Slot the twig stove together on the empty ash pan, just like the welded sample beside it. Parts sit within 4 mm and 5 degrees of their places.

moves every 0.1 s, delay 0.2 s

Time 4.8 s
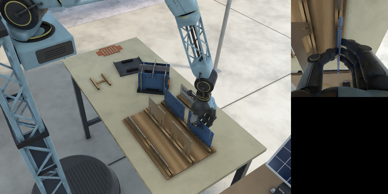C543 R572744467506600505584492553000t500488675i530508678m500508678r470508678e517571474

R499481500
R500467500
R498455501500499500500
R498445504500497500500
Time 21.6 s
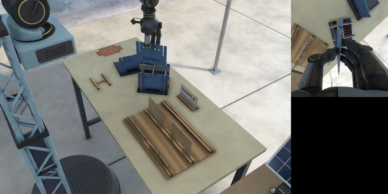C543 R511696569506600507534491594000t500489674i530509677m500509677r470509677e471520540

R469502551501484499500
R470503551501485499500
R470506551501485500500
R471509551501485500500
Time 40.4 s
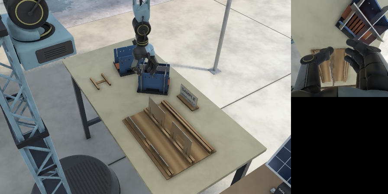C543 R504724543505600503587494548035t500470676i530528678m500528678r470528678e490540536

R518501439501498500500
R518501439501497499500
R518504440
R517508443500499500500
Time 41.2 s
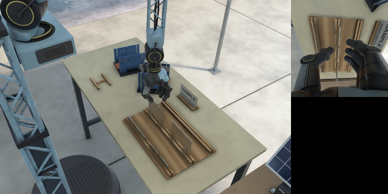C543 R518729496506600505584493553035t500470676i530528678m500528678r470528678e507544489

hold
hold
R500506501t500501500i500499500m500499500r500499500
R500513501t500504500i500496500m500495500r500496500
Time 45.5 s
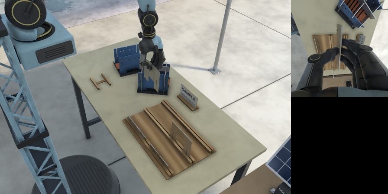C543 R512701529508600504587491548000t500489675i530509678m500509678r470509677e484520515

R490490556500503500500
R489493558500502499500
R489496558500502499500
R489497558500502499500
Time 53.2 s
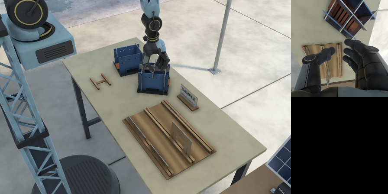C543 R520717542510599505588489546025t500475675i530523678m500523678r470522678e492535528

R518501437
R519501437500498501500
R519502436500498501500
R518503436
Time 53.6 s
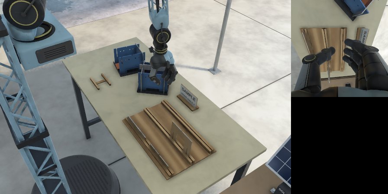C543 R528717515508600504587491548025t500475675i530523678m500523678r470522678e500535504

R518504437499498500500
R518505438
R518507437500498500500
R518510437
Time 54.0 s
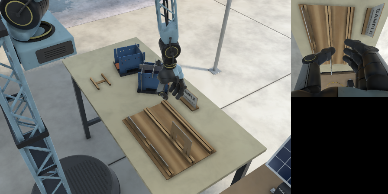C543 R536719488507600504586492551025t500475675i530523678m500523678r470522678e503538479

R517515439500499500500
R516519446
R511523463
R506524481
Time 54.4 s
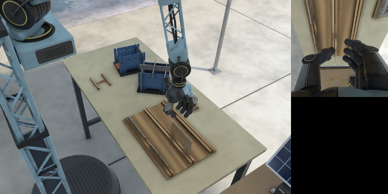C543 R543723461506600505584492553025t500475675i530523678m500523678r470522678e504544455

R501516494
R500506499
hold
hold
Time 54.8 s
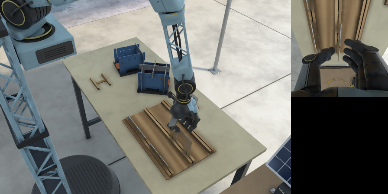C543 R547732451506600505584492553025t500475675i530523678m500523678r470522678e506553445

R499506502499500500500t500502500i500497500m500497500r500497500
R499513503t500503500i500496500m500495500r500496500
R499517502i500496500m500495500
R500517500t500503501i500496500m500495500r500496500
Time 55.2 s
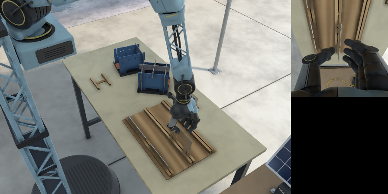C543 R547733451506600504584492553024t500475675i530522678m500523678r470522678e506554447

R500516500t500503501i500496500m500495500r500496500
R500515501t500504500i500496500m500495500r500496500
R500509501t500505500i500496500m500495500r500496500
Rt500505500i500496500m500495500r500496500
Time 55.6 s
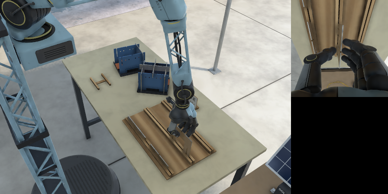C543 R546740451506600504584493553014t500479676i530517678m500516678r470517678e509561447

Rt500505500i500495500m500495500r500496500
Rt500505500i500495500m500495500r500496500
Rt500505500i500495500m500496500r500496500
Rt500501500i500496500m500499500r500496500
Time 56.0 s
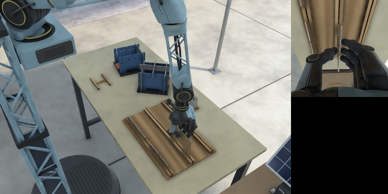C543 R546743451506600504584493553003t500484676i530512678m500511678r470512678e510563447

Rt500505498i500498499m500496498r500499499
Rt500515493i500494497m500491496r500495497
Rt500524487i500489494m500487494r500490495
Rt500525486i500488494m500486493r500489495
Rt500524487i500487494m500485493r500488495
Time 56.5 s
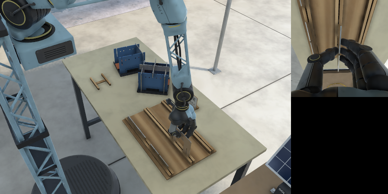C543 R546743451506600504584493553000t500487676i530509678m500508678r470509677e510563447

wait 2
R500490500
R499480500
R498467503
R495456508500501500500
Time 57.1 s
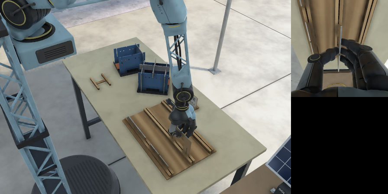C543 R546742451506600504584493553000t500488675i530508677m500508678r470509677e510562447

R492450518
R486449529
R481453537500501500500
R479457541500502500500
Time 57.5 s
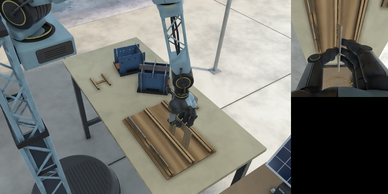C543 R544725455507600504585492552000t500488675i530508677m500508678r470509677e504546451

R477464545
R476469549501502501500
R474476552
R473480553500502500500
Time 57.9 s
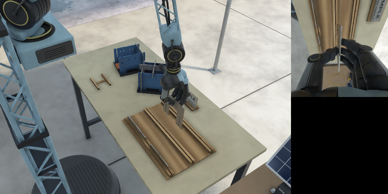C543 R536707471508600503586491551000t500488675i530508677m500508678r470509677e495528466

R472485554500502500500
R472488555
R472491555500502501500
R473493555501502500500
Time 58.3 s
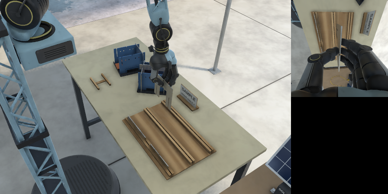C543 R524698494509600504587491548000t500488675i530508677m500508678r470509677e488518485

R472495555501502500500
R472496553
R473497553500501500500
R473498553500502500500
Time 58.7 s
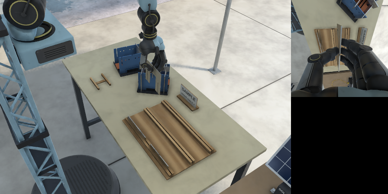C543 R512696517509600504589490545000t500488675i530508677m500508678r470509677e482514505

R472498553
R472499553501502500500e476500541
R473499553e475502539
R473500553500501500500e473503540
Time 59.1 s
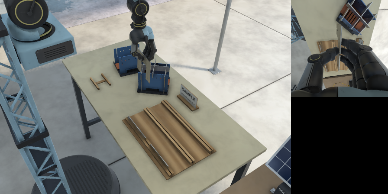C543 R501695540509600504590490543000t500488675i530508677m500508678r470509677e472513526

R472500554500502499500e470504540
R471501556501502499500e467505540
R470501558501502500500e465507540
R470502558501502500500e465508537
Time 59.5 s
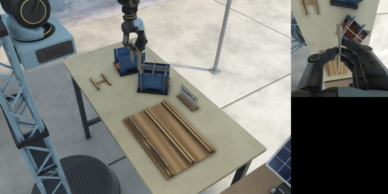C543 R490695562509599504591490541000t500488675i530508677m500508678r470509677e461514543

R471503555500502499500e466510535
R472504554500502499500e466511533
R472506555e468514532
R472510555501501500500e469518532
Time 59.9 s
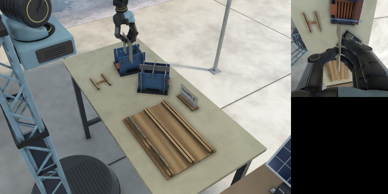C543 R477697586510599504592489538000t500488675i530508677m500508678r470509677e446517559

R474513551e472520530
R477517544e478523528
R483519530e486522522
R492519516e495519516
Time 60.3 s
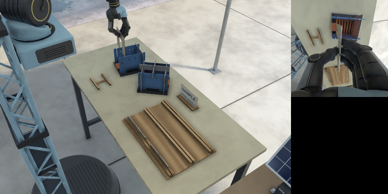C543 R466701610511599504592489537000t500488675i530508677m500508678r470509677e432525573

R498514505e501513509
Re502505503
R500500499t500523488m500484492
hold
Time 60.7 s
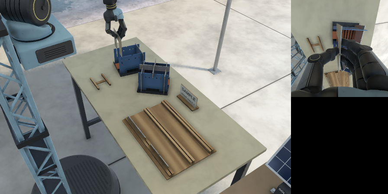C543 R461709619511599504592489537000t500488675i530508677m500508678r470509677e428533581

hold
hold
hold
R500499499500501500500
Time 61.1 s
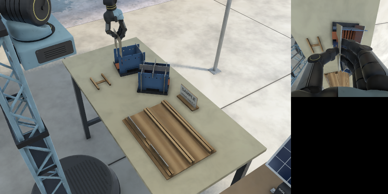C543 R461710619511599505592488537000t500488675i530508677m500508678r470509677e429533581

hold
hold
hold
R501499499
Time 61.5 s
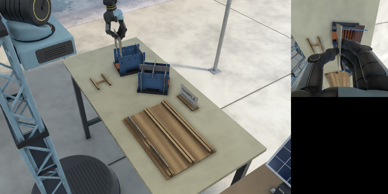C543 R461710618511599504593488536000t500488675i530508677m500508678r470509677e429533581

R501500499499499498500
R501502499
R500504499
R500504499
R500504499
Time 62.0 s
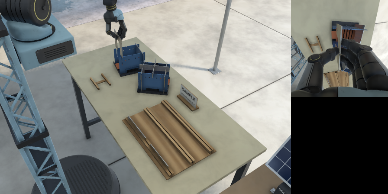C543 R461710618512599504592487537000t500488675i530508677m500508678r470509677e427534582

R500503500
hold
hold
hold
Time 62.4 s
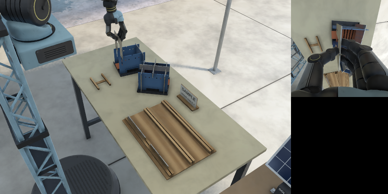C543 R461712618512599504592487537000t500488675i530508677m500508678r470509677e427536583

R500500500
R499507500500501500500
R499516500
R500524500
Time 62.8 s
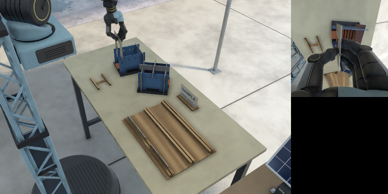C543 R461713618512599504592487537000t500488675i530508677m500508678r470509677e427536583

R500527500
R500522499
R500514499
R500508500
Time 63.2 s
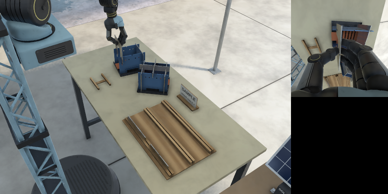C543 R461722618512599503592487536000t500488675i530508677m500508678r470509677e429544588

R500508499
R500512499
R500518499
R500524500
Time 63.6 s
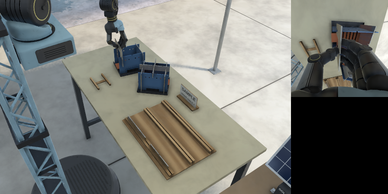C543 R461728618512599503592487536000t500488675i530508677m500508678r470509677e430549590

R500527500
R500523499
R500515499
R500509500
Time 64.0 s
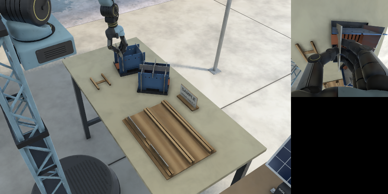C543 R461738618512599503592487536000t500488675i530508677m500508678r470509677e431558594

R499507499
R499504499
hold
hold
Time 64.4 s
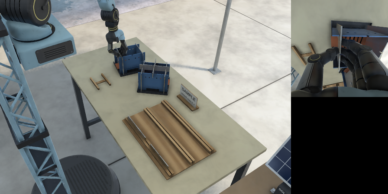C543 R461743618512599504592487536000t500488675i530508677m500508678r470509677e432563595

Rt500517492i500490496m500488495r500491496
Rt500506498i500497499m500496499r500497499
Rt500499500i500501500m500501500r500501500
R500500499
Ri500501500r500501500
R500498500t500499500m500500499
R500489500t500497500i500503500m500503500r500503500
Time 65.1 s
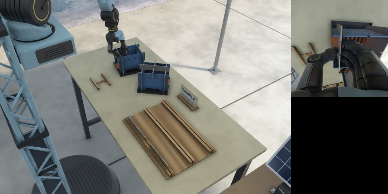C543 R461743618513599504592487536000t500486675i530510678m500510678r470510678e432563595

R501478498t500492500i500508500m500509500r500507500
R504465490t500489500i500511500m500512500r500510500
R507457480t500493500m500509500
R513463462m500504500
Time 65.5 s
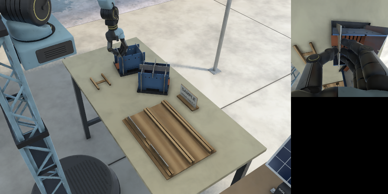C543 R461739618512599503592487536007t500483676i530513678m500513678r470513678e431559594

R518475447500499500500
R521485439499498501500
R521490437
R521493437499498501500
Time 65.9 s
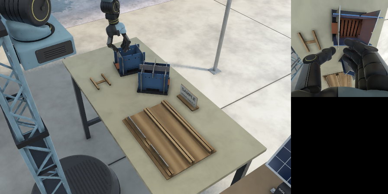C543 R466724603513599504592486537022t500477676i530521678m500521678r470521678e437543584

R520495436499498501500
R521496437500498501500e541494468
R521498437500498501500e541496467
R521498437499498502500e540498465
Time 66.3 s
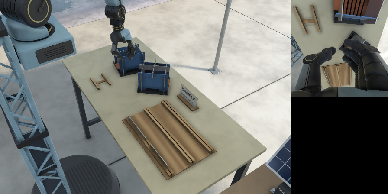C543 R475721576512599504591488539022t500477676i530522678m500521678r470521678e454537572

R521498437e540499462
R521499437499498501500
R520500436
R521500436500498501500
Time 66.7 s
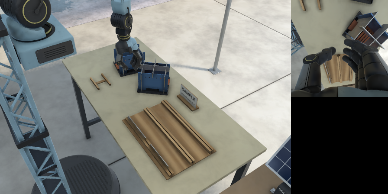C543 R484720550510599504590490542022t500477676i530522678m500521678r470521678e471536557

R521500437500498501500
R521501437500498501500
R520501437499498501500
R520502438499498501500e525503445
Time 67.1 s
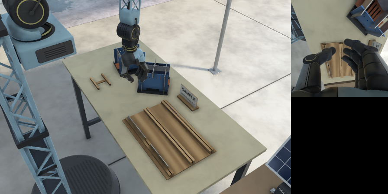C543 R493720523508600504589491545022t500477676i530522678m500521678r470521678e488536536

R520503439e520505451
R520505440500499501500e517508459
R519506440500498501500e515511467
R519508441499498500500e515513463
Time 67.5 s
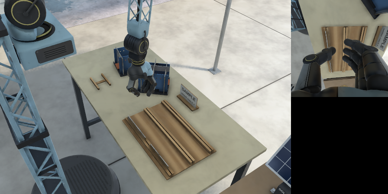C543 R501721496507600504588492548022t500477676i530522678m500521678r470521678e499538513

R519511442499498500500e515514455
R519515441499498501500e514517452
R519520441500498501500e514521449
R519526444e514528449
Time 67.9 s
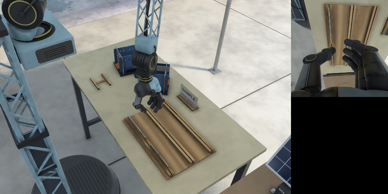C543 R509724471506600503586493550022t500477676i530522678m500521678r470521678e506543495

R518533446499499500500e514534454
R515540453e514543463
R513546461499499500500e514547471
R509544475e513546484
